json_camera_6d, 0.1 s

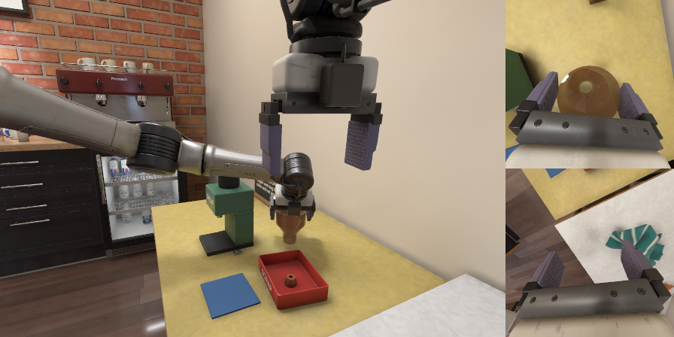R 71 -11 276, -1 97 26, 98 -5 20, 94. L 110 129 713, 2 69 72, 100 2 -4, 94. Camera 375, 1 -97 -23
{"right": {"position": [0.071, -0.011, 0.276], "rotation": [-0.203, -0.255, 0.945, 0.979, -0.047, 0.197], "gripper": 0.094}, "left": {"position": [0.110, 0.129, 0.713], "rotation": [0.045, -0.724, 0.688, 0.999, 0.020, -0.044], "gripper": 0.094}}

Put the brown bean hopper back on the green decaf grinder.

{"right": {"position": [0.071, -0.012, 0.276], "rotation": [-0.203, -0.256, 0.945, 0.979, -0.047, 0.197], "gripper": 0.094}, "left": {"position": [0.110, 0.138, 0.715], "rotation": [0.045, -0.725, 0.688, 0.999, 0.019, -0.046], "gripper": 0.088}}
